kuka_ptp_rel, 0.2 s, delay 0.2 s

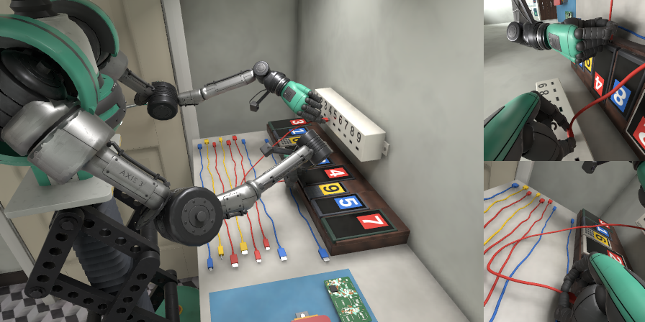R joints 38 13 -37 70 67 -71 -50, 489 6 881, -11 12 -99, 24 97 9, 0, tips 18 39 106, 20 53 109, 6 45 64, -10 43 57, -22 42 52. L joints 33 20 -19 83 69 -55 -112, 630 104 1018, 82 -16 -55, 18 98 -3, 2, tips 16 -35 124, 18 -59 126, 7 -45 63, -10 -43 56, -22 -42 51. Torso joints 363. Base. Camera 214 -686 1418, 18 83 -52, 97 -25 -6

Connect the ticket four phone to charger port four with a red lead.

R: PTP_REL {A1 -0.01, A2 0.00, A3 -0.03, A4 0.07, A5 -0.05, A6 0.01, A7 0.07}
R: SET_middle({middle_x 0.0, middle_y 0.0, middle_z -0.9})
R: SET_little({little_x -0.4, little_y 0.2, little_z -1.3})
L: PTP_REL {A1 0.56, A2 -0.29, A3 -0.05, A4 -0.96, A5 0.18, A6 0.03, A7 -0.48}
L: GRIP(0.0)
L: SET_index({index_x 0.3, index_y -0.1, index_z -1.0})
L: SET_ring({ring_x -0.9, ring_y 0.1, ring_z -1.3})
